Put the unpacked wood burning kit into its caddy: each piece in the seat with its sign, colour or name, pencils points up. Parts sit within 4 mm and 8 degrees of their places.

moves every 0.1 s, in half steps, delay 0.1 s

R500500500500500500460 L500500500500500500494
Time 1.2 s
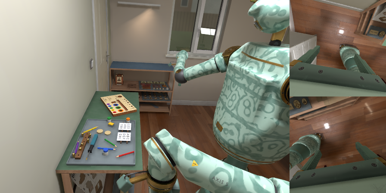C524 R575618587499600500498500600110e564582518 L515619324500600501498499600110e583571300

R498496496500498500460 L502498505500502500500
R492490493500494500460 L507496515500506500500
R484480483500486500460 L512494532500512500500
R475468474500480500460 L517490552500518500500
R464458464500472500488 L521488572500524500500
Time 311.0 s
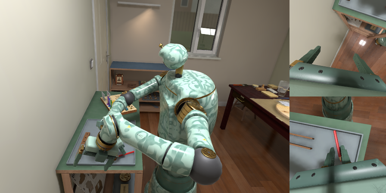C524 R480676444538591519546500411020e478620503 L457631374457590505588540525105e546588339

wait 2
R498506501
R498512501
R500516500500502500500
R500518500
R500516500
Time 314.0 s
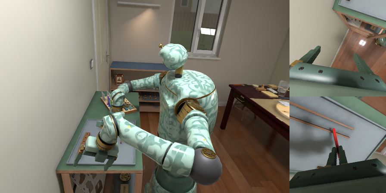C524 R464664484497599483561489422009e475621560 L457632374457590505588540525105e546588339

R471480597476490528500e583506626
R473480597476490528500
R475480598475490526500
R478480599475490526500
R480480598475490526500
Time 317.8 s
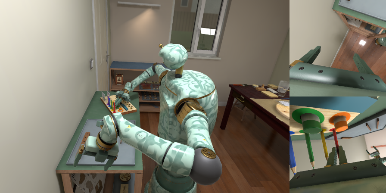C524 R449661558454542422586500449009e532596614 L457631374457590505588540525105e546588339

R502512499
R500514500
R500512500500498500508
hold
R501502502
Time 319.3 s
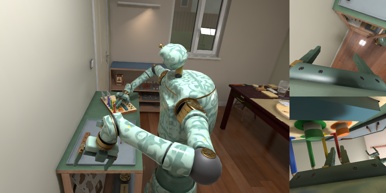C524 R449664559454542422586500449017e531598613 L457631374457590505588540525105e546588339

hold
hold
hold
hold
hold
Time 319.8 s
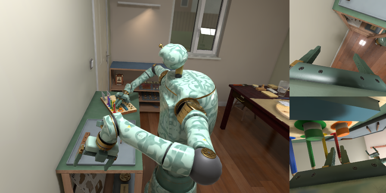C524 R449664559454542422586500449017e531598613 L457631374457590505588540525105e546588339

hold
R507494508
R512486517
R515470524
R518450526500500500540
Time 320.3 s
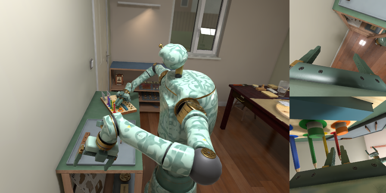C524 R451662561454542422586500449017e532596614 L457631374457590505588540525105e546588339

R516424520498500501540e539456503
R512404511498500501540
R509396507500500500514
R508396506
R508398504
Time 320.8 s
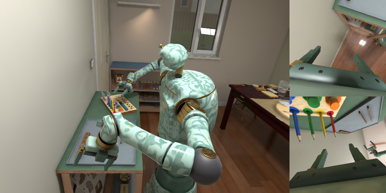C524 R455639565454542422586500449070e543584614 L457631374457590505588540525105e546588339

R507404502
R505418502
R503436503
R503456501
R503474501
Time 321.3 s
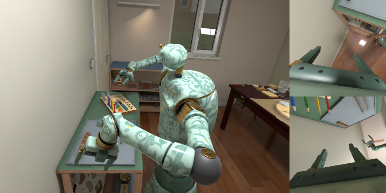C524 R456617566454542422586500449070e550574612 L457631374457590505588540525105e546588339

R502488499
R500496500
hold
hold
hold
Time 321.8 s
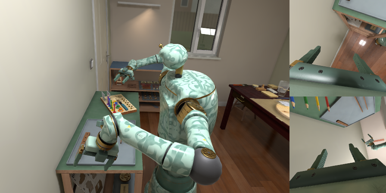C524 R456614566454542422586500449070e551573611 L457631374457590505588540525105e546588339

hold
hold
hold
hold
hold
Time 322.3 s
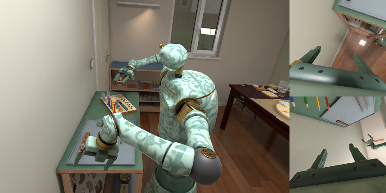C524 R456614566454542422586500449070e551573611 L457631374457590505588540525105e546588339

done
